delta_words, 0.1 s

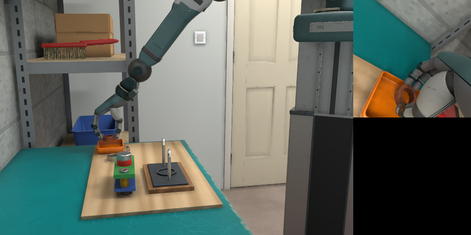R -226 290 1111, 3 100 0, -100 3 7, 34, tips 15 21 124, 24 69 125, 6 71 125. Base. Camera 350, 0 21 98, 100 1 0

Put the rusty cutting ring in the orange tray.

R right 1 down 4 tipaway 0 close 15t501506499i499497499m500498500 B500500500
